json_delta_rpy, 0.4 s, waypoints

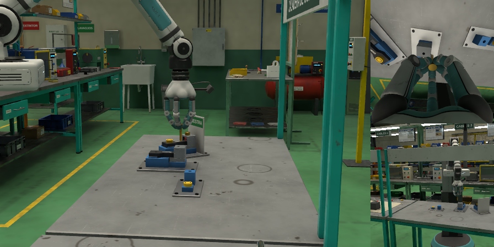R 610 26 158, 0 -1 -100, -90 -43 0, 13, tips 0 -14 147, 15 -4 147, 9 12 147, -9 12 147, -13 -4 146. Base. Camera 271 -1559 432, 22 96 -16, 98 -22 0

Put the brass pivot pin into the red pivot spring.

{"arm": {"position": {"x": 1.4, "y": 16.7, "z": -16.7}, "rotation": {"roll": 0.4, "pitch": -0.1, "yaw": 0.4}, "grip": 0.00, "thumb": {"thumb_x": 0.0, "thumb_y": 20.2, "thumb_z": -12.2}, "index": {"index_x": -27.1, "index_y": 8.1, "index_z": -19.1}, "middle": {"middle_x": -16.1, "middle_y": -23.1, "middle_z": -19.1}, "ring": {"ring_x": 18.1, "ring_y": -22.2, "ring_z": -19.1}, "little": {"little_x": 23.3, "little_y": 7.9, "little_z": -17.1}}, "base": {"forward": 0.2, "left": 0.0, "turn_left": 0.0}}
